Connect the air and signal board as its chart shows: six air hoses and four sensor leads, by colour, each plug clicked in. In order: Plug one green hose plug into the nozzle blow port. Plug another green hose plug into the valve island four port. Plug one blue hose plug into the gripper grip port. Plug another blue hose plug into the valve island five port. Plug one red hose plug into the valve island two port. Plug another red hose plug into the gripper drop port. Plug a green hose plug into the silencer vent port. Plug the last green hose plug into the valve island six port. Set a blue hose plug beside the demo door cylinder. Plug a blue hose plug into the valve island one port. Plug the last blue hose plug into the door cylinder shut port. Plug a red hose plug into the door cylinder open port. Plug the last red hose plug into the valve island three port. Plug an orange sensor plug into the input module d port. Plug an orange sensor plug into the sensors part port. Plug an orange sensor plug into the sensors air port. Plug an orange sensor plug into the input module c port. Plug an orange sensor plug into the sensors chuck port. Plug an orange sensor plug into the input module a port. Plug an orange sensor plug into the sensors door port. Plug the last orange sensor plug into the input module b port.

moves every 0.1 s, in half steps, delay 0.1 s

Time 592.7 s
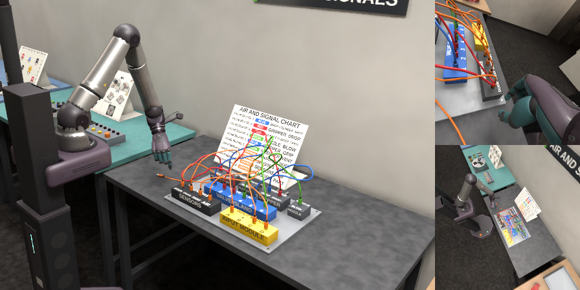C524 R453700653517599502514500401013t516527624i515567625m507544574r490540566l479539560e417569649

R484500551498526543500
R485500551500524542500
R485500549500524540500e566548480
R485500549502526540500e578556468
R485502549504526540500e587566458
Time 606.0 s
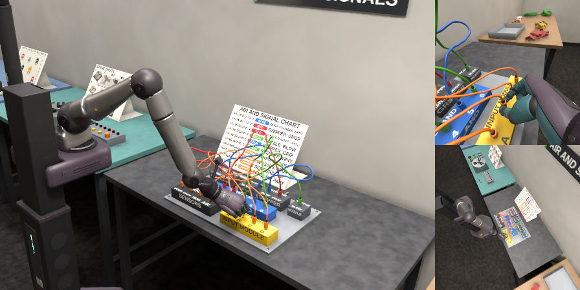C524 R527709581539577550579500439002t517535624i516559626m507545562r490543556l478542551e445592574

R498510500
R498508500
R498510500
R496510501t500512496i501489496
R496510501t500515495i502487495
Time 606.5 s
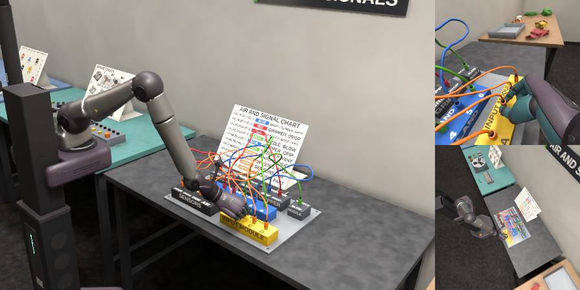C524 R527711581540576551579500439002t518535624i516559626m507545562r490543556l478542551e446594573

Rt499517494i502485495
Rt500519493i503483494
Rt500522491i503481492
Rt500523491i503479491
R496506503t499522491
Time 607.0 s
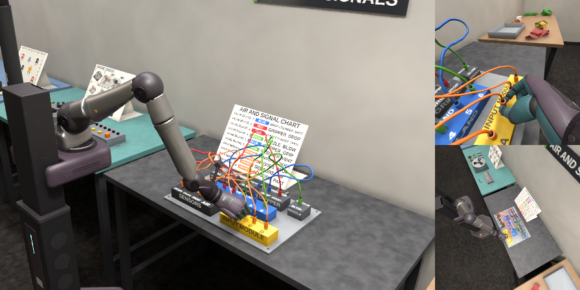C524 R527711581540576551579500439001t518536624i518558626m507545562r490543556l478542551e446594573

R496500503
R498494502
R498490502
R498488500
R498488500t504518493i499483493
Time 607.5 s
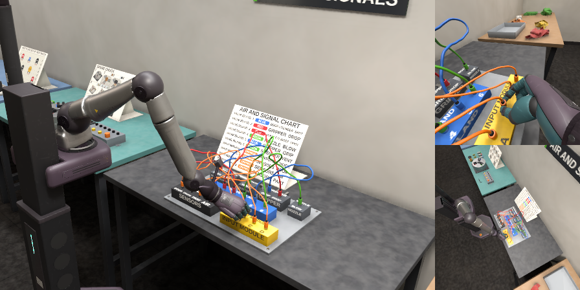C524 R527711581539577551579500438000t514536624i520558626m507545562r490543556l478542551e446594573

Rt508510497i498489496
Rt509509498i499491497
hold
Rt504511496i501491497
Rt502512496
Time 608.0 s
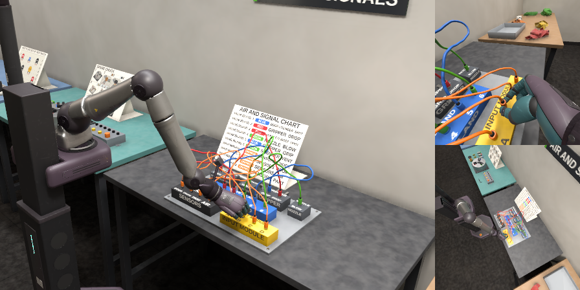C524 R527709581539577551579500439002t517535624i516559626m507545562r490543556l478542551e446593574

hold
hold
R496498503
hold
hold
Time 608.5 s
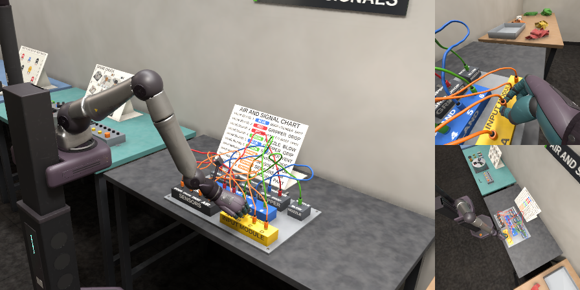C524 R527709581539577551579500439002t517535624i516559626m507545562r490543556l478542551e446593574

hold
Rt501511496
hold
hold
R496498501
R494498503
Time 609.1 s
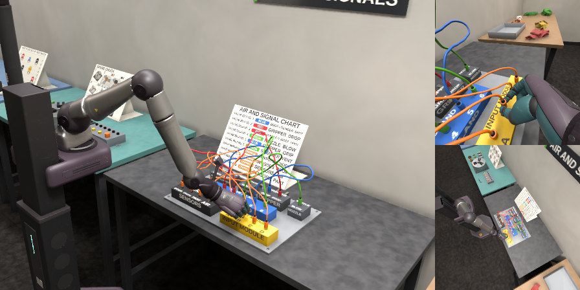C524 R527709581539577551579500439002t516535624i516559626m507545562r490543556l478542551e446593574

R492500503
R494502503
R494506501
R496508501
R498508500
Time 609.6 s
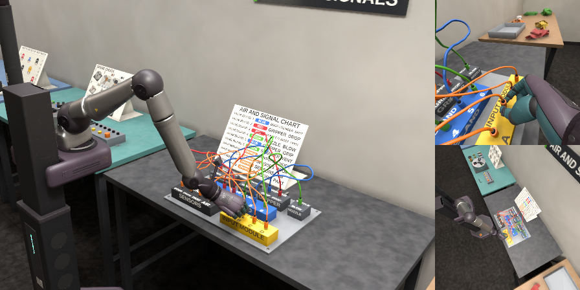C524 R526710581539577551579500439002t516535624i516559626m507545562r490543556l478542551e446593574

R498510500
R498508500
Rt500511497
Rt500514496i502488496
R496504501t500516495i502486495
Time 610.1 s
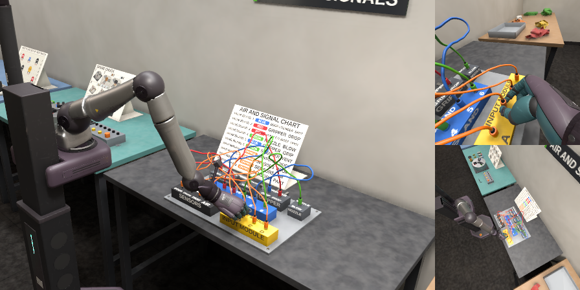C524 R526711582540576551579500439002t517535624i516559626m507545562r490543556l478542551e447594574

Rt500518493i502483494
Rt500520492i503481492
Rt502527488i505474488m500500501
R494506499t503532484i507468484
R492508499t503533483i507468483
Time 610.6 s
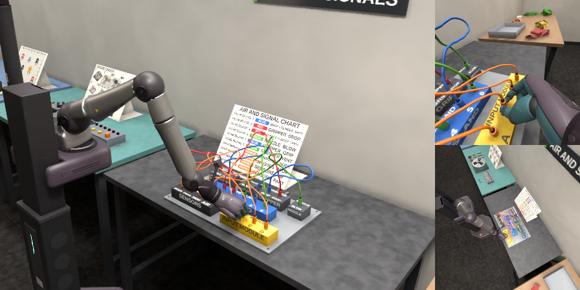C524 R526712582540576551579500439000t516536624i516558625m507545562r490543556l478542551e447594574

R490512500
R490516502
R490520503
R491522505
R491524505
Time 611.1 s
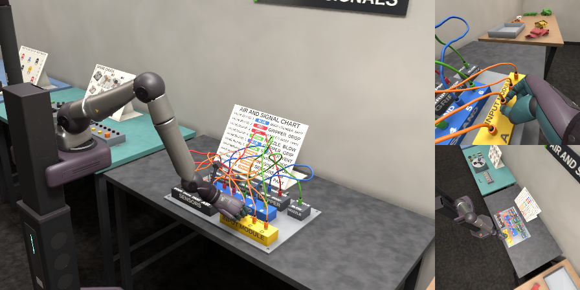C524 R526713581540576551579499438000t517538623i516559625m507545563r490543556l478542551e447595575

R491526507t501531484e506516497
R491526507
R491520507
hold
Rt502531484i507467482
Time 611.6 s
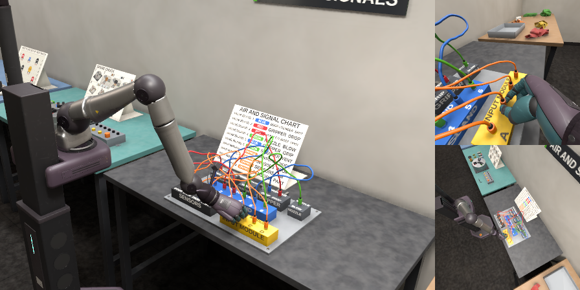C524 R525714581541576551579499438000t518538623i516559625m507545563r490543556l478542551e448596574

R493512505
R495508505
hold
R495508505
hold
hold
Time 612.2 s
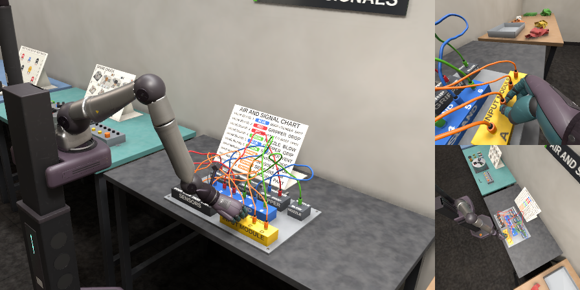C524 R525714581540576551579499438000t518538623i516558625m507545563r490543556l478542551e447596574

R496502503
R496496503
hold
R496496503
hold
hold
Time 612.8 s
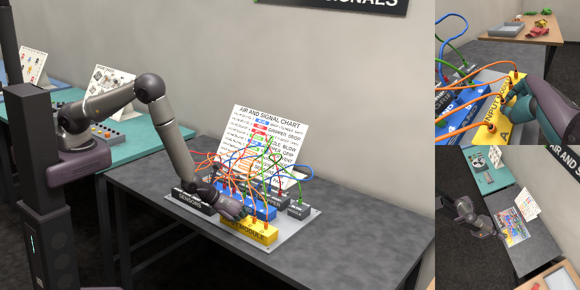C524 R525714581540577551579500438000t517538623i516559625m507545563r490543556l478542551e447595574

hold
R498496500
R500494500
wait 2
Rt503524489i505474488
Rt501509497i502491497
Rt500499500i500501500
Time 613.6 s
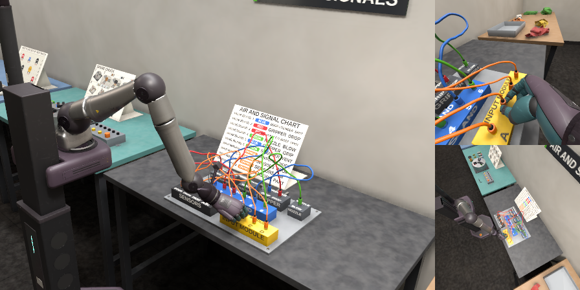C524 R525714581539577551579500438000t517537623i516558625m507545563r490543556l478542551e447595574

Rt500497500i499503500
Rt500496500i499504500
Rt500492500i499507500m500499505r500500503l500499504
Ri500505500m500500505r500499504l500499503
Rm500499504r500498507l501498506
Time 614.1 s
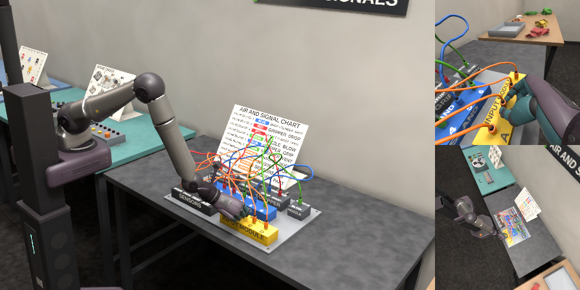C524 R526713581539577551579500439008t516531624i515564626m507545564r490542557l478541552e447595574

R496496499t499499501m499500502r500499504l500499503
R493484493m499500502r500500504l500500503
R488464486m500500502r500500502l500500502
R483436478m500500502r500500502l501499502e463448483
R480412477m500500502r500500502l501500501e447430482
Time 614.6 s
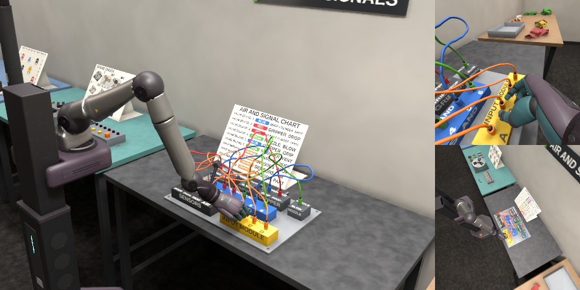C524 R525711580539577551579500438014t515527625i515567626m506544570r490541564l478540558e446593574

R483390480496500503500m500500502l501500501e436416490
R488378490494498503500m500500502r500499501l500500501
R493370495489500508500m500500502
R496368501486500512500m500500502
R492368503482500513500
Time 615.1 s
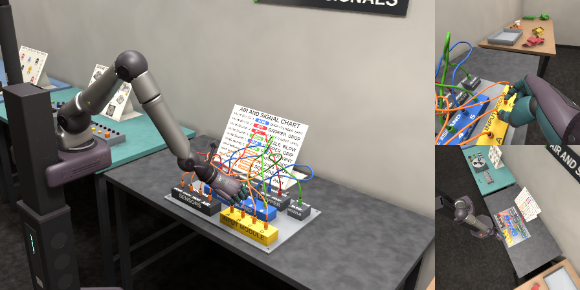C524 R522689577538579548579500439013t515527625i515567626m506544573r490540566l479539560e433576573

R484368504480500515500
R476370504480500515500
R470374505482500515500e401446491
R468384505482498513500e410458494
R469396507484498513500e423466502
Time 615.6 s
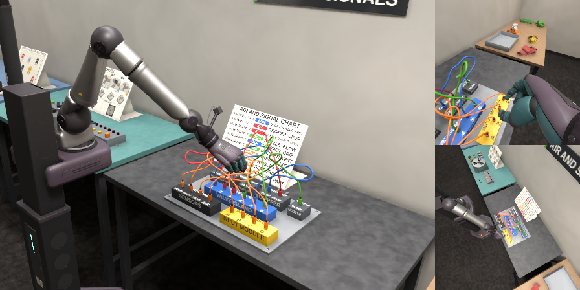C524 R519662577529588537578500438013t515527625i515567626m506544574r490540566l479539560e414560577

R473412506487498510500e438472507
R477426506489500510500
R481446505491500507500
R484462504
R488478502496500503500
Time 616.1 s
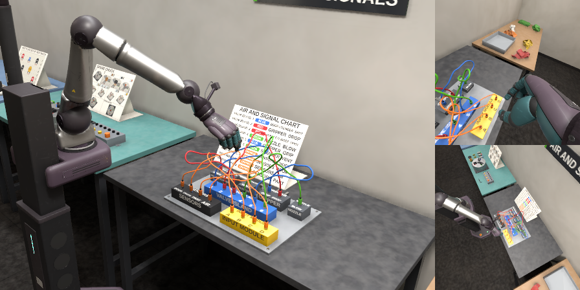C524 R513644578522593528579500438013t515527625i515567626m506544574r490540566l479539560e401554580

hold
hold
hold
B499500500
B490500500
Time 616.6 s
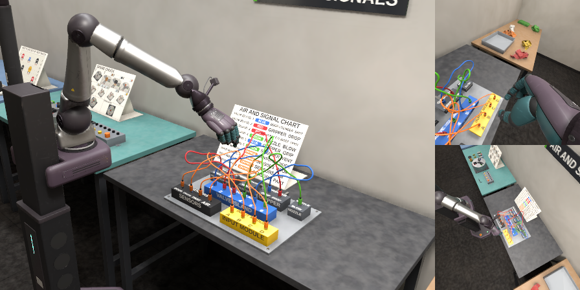C524 R512641578521594527579500438013t515527625i515567626m506544574r490540566l479539560e399553581

B475500500
B461500499
B456500499
B461500499
R503500506 B475500500
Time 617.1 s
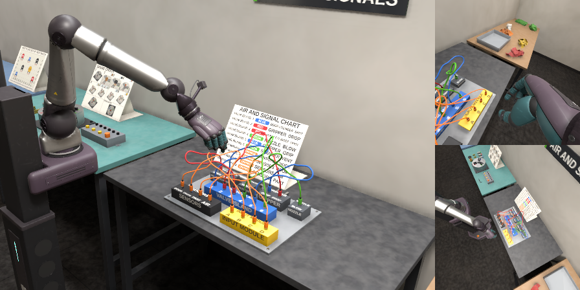C524 R500641564521594527579500438013t515527625i515567626m506544574r490540566l479539560e389552570

hold
hold
hold
hold
R495498495500500500500
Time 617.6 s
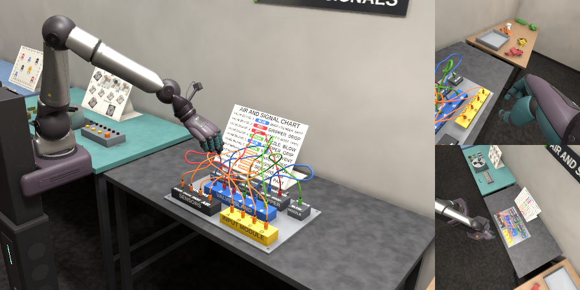C524 R499642563521594526579500438013t515527625i515567626m506544574r490540566l479539560e386553565

hold
hold
hold
hold
hold
